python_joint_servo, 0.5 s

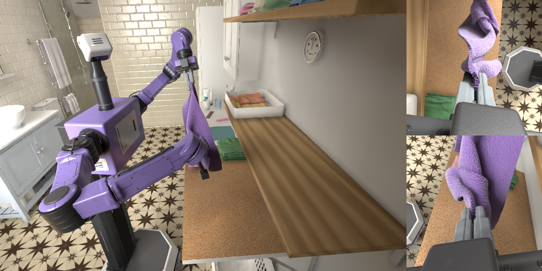R joints 94 66 98 104 -14 -82 -71, 479 -147 1220, -5 84 -54, 81 36 47, 7. L joints 130 38 100 93 87 115 121, 425 71 1405, 21 -38 -90, -98 -7 -20, 7. Torso joints 836. Base. Camera 597 -817 1647, -12 87 -47, 99 12 -3
right.servo_j([1.640, 1.154, 1.718, 1.808, -0.249, -1.428, -1.236])
right.gripper.move(0.007)
left.servo_j([2.265, 0.670, 1.743, 1.631, 1.510, 2.011, 2.107])
left.gripper.move(0.007)
torso.move(0.836)
base.move(0.000, 0.000, 0.000)

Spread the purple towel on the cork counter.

right.servo_j([1.612, 1.209, 1.628, 1.860, -0.248, -1.290, -1.019])
right.gripper.move(0.006)
left.servo_j([2.456, 0.374, 1.591, 1.259, 1.409, 2.217, 1.899])
left.gripper.move(0.004)
